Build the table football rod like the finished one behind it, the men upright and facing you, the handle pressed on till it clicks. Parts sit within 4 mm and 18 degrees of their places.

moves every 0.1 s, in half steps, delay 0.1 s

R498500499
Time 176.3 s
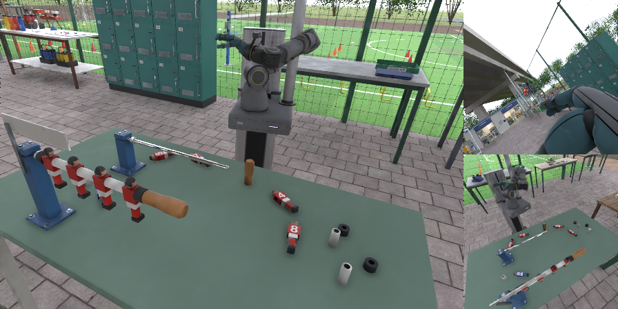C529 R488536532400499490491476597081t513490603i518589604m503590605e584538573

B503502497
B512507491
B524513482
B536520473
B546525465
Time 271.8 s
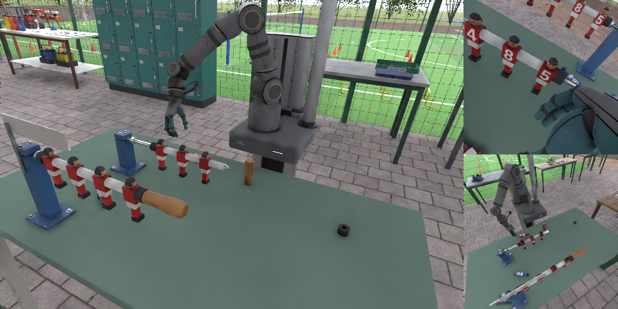C529 R456610486534594491444512418045t513510604i518568605m503568605e513515511

R526606545456524472500
R531588517464518474500
R540562486478510482500
R547542466
R553530456498502497500
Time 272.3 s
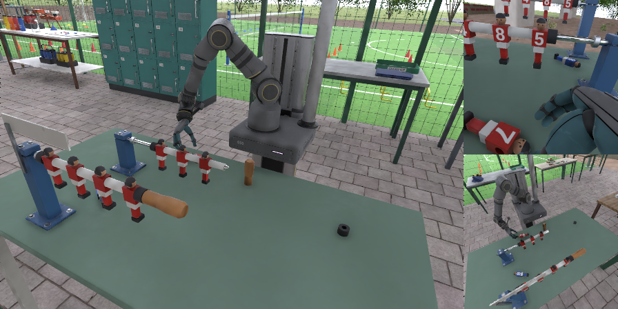C529 R462631494546578457432500426045t513510604i518568605m503568605e490529514

R551526452
R547522457
R539518464
R525510476
R514506488
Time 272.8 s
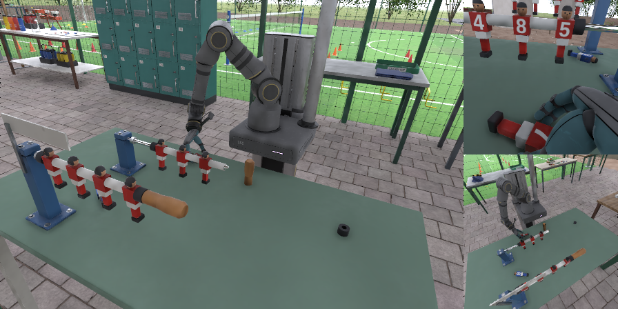C529 R472636485547577456432500427045t513510604i518568605m503568605e490529512

hold
hold
hold
Rt500505500i500495500m500496500
hold
Rt500505500i500495500m500495500
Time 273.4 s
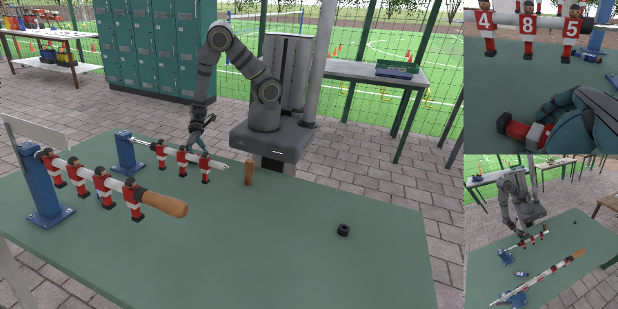C529 R474637483547577456432500427044t513511604i518567606m504567605e490529511

Rt500504500i500494500m499496500
Rt500504500i500494500m499496501
Rt500504500i500494500m499496501
Rt500504500i500494500m500495500
Rt500504500i500494500m500495500
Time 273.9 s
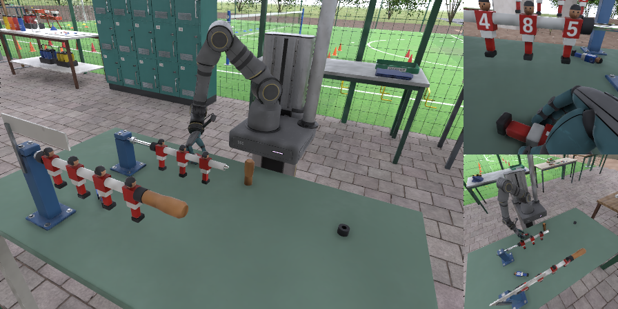C529 R474637483547577456432500427030t513518604i518558606m504563605e490529511

Rt500504500i500494500m500494500
Rt500499500i500499500
Rt500499500m499495500
Rm499495500
Rm499495500
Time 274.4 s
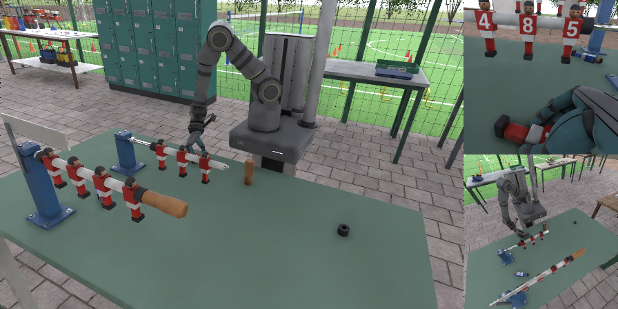C529 R474637483547577456432500427024t513519605i518554606m504557605e490529511

Rm500495500
Rm500494500
hold
Rt500506499i500496499m500499499
Rt501511498i499493498m500499499
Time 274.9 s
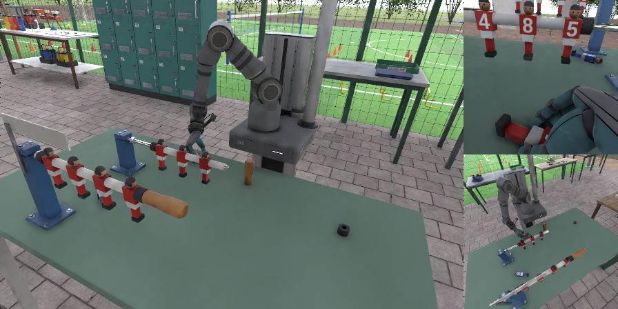C529 R474637483547577456432500427022t513518605i518554606m504552606e490529511

Rt501516496i499490497m500497498
Rt501515496m500496498
R498494501500494504500m500495498
R496478500499484510500i500490497
R495460496497472518500t500512498i500492498
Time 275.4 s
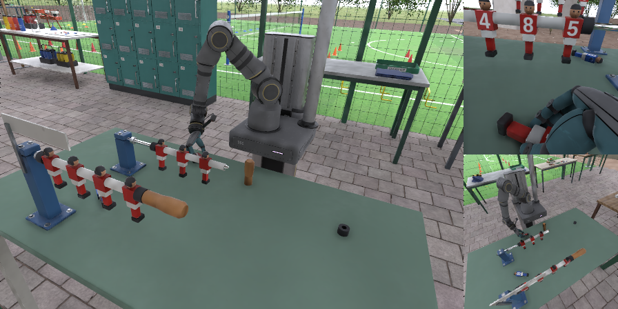C529 R474637483547577456432500427019t513521604i518552605m504553605e490529511

R496446489495460524500t500509498i500494498m500496499
R501442478494452529500i499495498
R508440465492448530500
R518444451489446529500
R525446439489446529500
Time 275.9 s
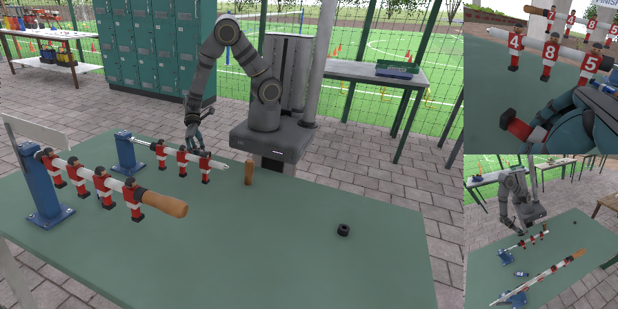C529 R474627481544584467457487411018t513521604i518551605m504553605e497524511

R537450428487446530500
R546450420487446530500
R558452416490446531500
R567450415491448533500
R574452416492448535500
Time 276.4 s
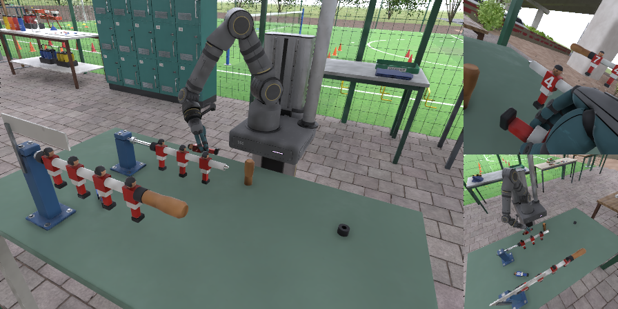C529 R481616466535591476500474403018t513521604i517551605m504553605e507518508

R580452415490450536500
R583458415491450537500
R585462414492452539500
R583472415492452539500
R578482416493452541500
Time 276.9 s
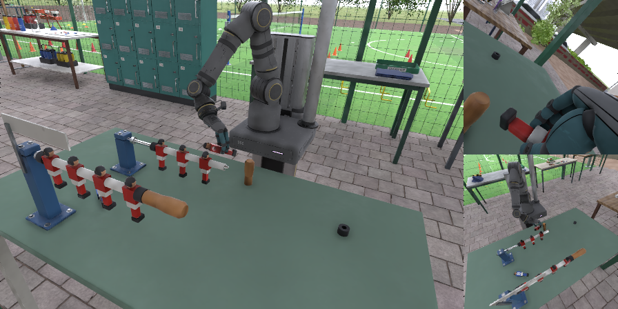C529 R498607448517597481542476413018t513521604i517551605m504553605e521513509

R569498416493452541500t499511497m500495498
R560514419495454540500t499512497i500493498
R544528428495454540500t499514497
R526538441495454540500m500494498
R508542458495458535500
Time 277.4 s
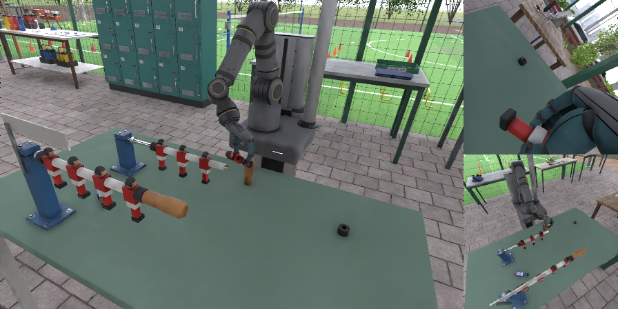C529 R511607430494598480575491435018t512521604i518551605m503553605e525513505

R493540476496462530500
R484532493497470523500
R480522502497476518500t500511497i499494498m500495498
R482514506498484513500t500509498i499495499
hold
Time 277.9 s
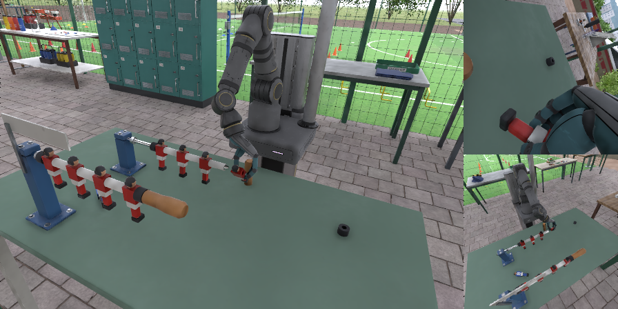C529 R510615424479594474590508457018t512522605i518551605m503553605e521516498

hold
Ri500495498
hold
hold
R499500503
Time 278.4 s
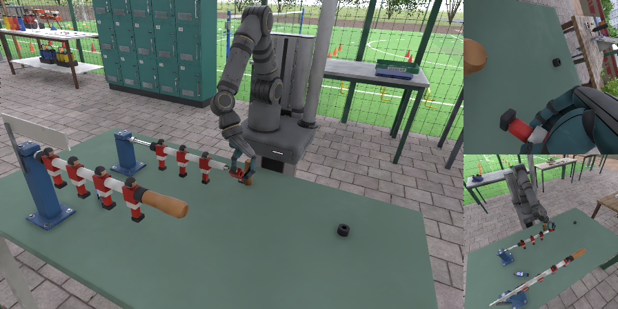C529 R509616425477594473591511461018t512521605i518551605m503553605e520516497

R498500508
R497498511
R495498512
R494498513500498500500
R490500510
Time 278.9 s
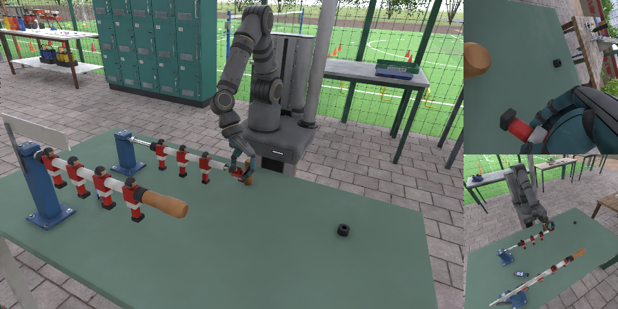C529 R509615426477593473591511461018t512521605i518551605m503553605e521515498

R489500509
R488500507
R485500506
R485500506
R485500506
